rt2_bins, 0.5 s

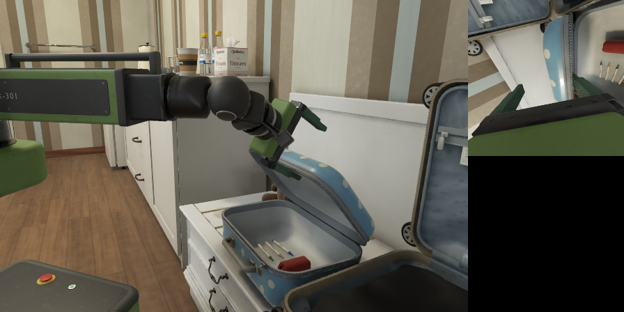R 312 -671 320, 76 -43 -49, -35 36 -86, 110. Camera -396 -753 484, 91 33 -25, 34 -94 0

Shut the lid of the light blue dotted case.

0 128 127 86 129 130 128 0
